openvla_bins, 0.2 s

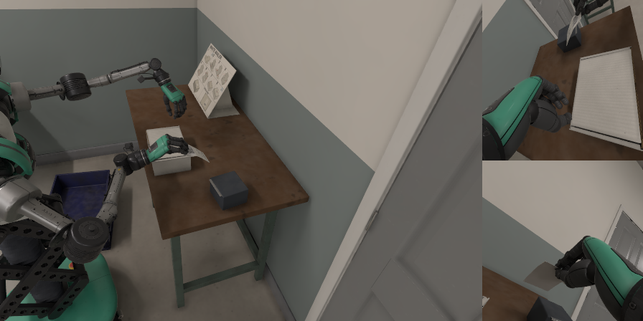R -214 -48 1153, 81 14 57, 44 -79 -42, 0, tips 15 41 124, 22 50 126, 4 52 125, -12 47 120, -28 49 110. L -304 -205 1371, -10 77 63, -81 -43 39, 15, tips 15 -32 124, 21 -62 125, 4 -62 125, -13 -63 121, -27 -65 109. Base. Camera 1771, 8 -78 -63

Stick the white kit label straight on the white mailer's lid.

104 108 148 131 133 127 0 128 128 128 128 128 128 128 128 128 128 128 128 128 128 128 128 128 128 128 128 128 41 128 128 128 128 128 128 128 128 128 128 128 128 128 128 128 128 128 128
